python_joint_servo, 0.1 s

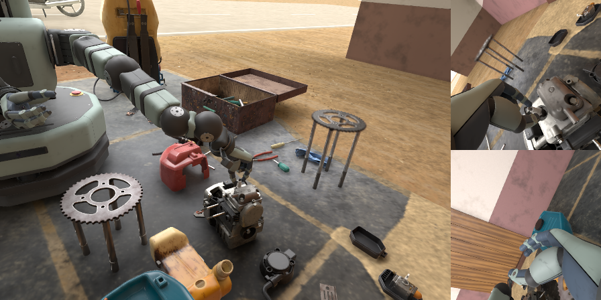R joints 61 8 89 121 -79 62 -64, 473 110 422, 48 83 29, 86 -37 -37, 34, tips 13 16 105, 19 63 105, 6 62 105, -9 34 55. L joints 93 14 -8 25 48 -49 37, 606 510 193, 1 1 -100, 5 -100 -1, 6, tips 12 -26 104, 13 -53 105, 6 -37 59, -8 -34 54. Torso joints 17. Camera 1103 145 646, -73 46 -51, 50 86 6
right.servo_j([1.060, 0.131, 1.560, 2.117, -1.382, 1.087, -1.109])
right.gripper.move(0.034)
right.move_thumb(0.013, 0.016, 0.105)
right.move_index(0.019, 0.063, 0.105)
right.move_middle(0.006, 0.062, 0.105)
right.move_ring(-0.009, 0.034, 0.055)
left.servo_j([1.626, 0.240, -0.134, 0.432, 0.846, -0.851, 0.649])
left.gripper.move(0.006)
left.move_thumb(0.012, -0.026, 0.104)
left.move_index(0.013, -0.053, 0.105)
left.move_middle(0.006, -0.037, 0.059)
left.move_ring(-0.008, -0.034, 0.054)
torso.move(0.017)

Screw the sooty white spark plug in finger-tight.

right.servo_j([1.060, 0.131, 1.559, 2.117, -1.380, 1.087, -1.108])
right.gripper.move(0.033)
right.move_thumb(0.012, 0.016, 0.105)
right.move_index(0.019, 0.062, 0.105)
left.servo_j([1.628, 0.242, -0.133, 0.434, 0.845, -0.851, 0.649])
left.gripper.move(0.007)
left.move_middle(0.006, -0.037, 0.062)
left.move_ring(-0.008, -0.034, 0.055)
